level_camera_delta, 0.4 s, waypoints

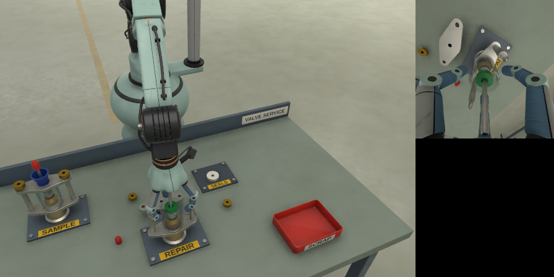R -95 625 531, 0 100 -1, 38 -1 -93, 71, tips 0 -44 147, 37 22 146, -38 21 147. Base. Camera 1566, 0 61 79, 100 0 0

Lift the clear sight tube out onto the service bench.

R500502500500500500480t500512500i490494500m511494500
